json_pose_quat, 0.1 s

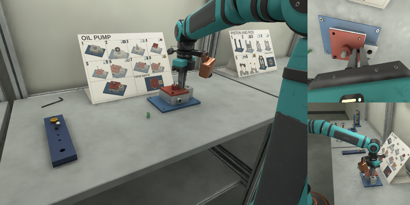R 540 -370 76, 0 0 -100, 8 -100 0, 9. Camera 120 296 375, 59 -67 -45, -74 -67 3
{"arm": {"position": [0.540, -0.370, 0.076], "rotation": [0.000, -0.999, -0.039, 0.002], "gripper": 0.009}}

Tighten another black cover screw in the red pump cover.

{"arm": {"rotation": [0.001, -0.979, 0.202, 0.002], "gripper": 0.000}}
